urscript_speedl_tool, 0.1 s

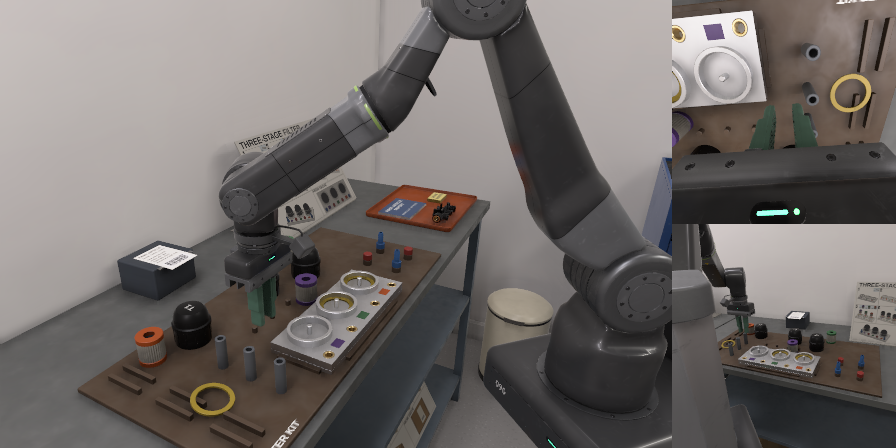R -118 429 658, 0 100 1, -48 1 -87, 19. Base. Camera 543, 0 38 92, 100 0 0

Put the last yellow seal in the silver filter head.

speedl(in_tool([-0.041, 0.255, 0.068, 0.00, 0.00, 0.00]), a=5)
rq_move(212)
set_base([0.000, 0.000, 0.00])
